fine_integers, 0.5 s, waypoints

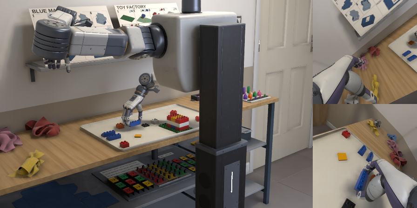R 541 -37 42, 0 0 -100, -5 100 0, 58, tips 15 10 124, 24 83 126, 6 83 125, -10 41 63, -21 39 57. L 380 381 397, 0 0 -100, -100 0 0, 96, tips 15 12 123, 21 -106 124, 4 -106 125, -13 -107 122, -28 -104 102. Base. Camera -1052 956 658, 78 -56 -27, -59 -81 -3
54080,-3718,4186,-831,31374,51,5762,1492,1025,12446,2382,8297,12565,642,8278,12531,-952,4056,6327,-2122,3929,5700,37989,38066,39652,22224,-22198,-3,9600,1503,1198,12309,2111,-10565,12424,399,-10619,12530,-1255,-10691,12154,-2815,-10436,10223,0,0,0

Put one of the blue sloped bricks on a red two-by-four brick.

47556,-10270,10230,-827,31396,44,4262,1792,5225,11346,2182,5997,12165,542,5978,11931,-1046,4052,5861,-2070,3957,5352,37957,38050,39666,22228,-22200,-4,9600,1502,1196,12309,2111,-10564,12424,399,-10617,12531,-1256,-10692,12153,-2816,-10435,10223,5,-10,0
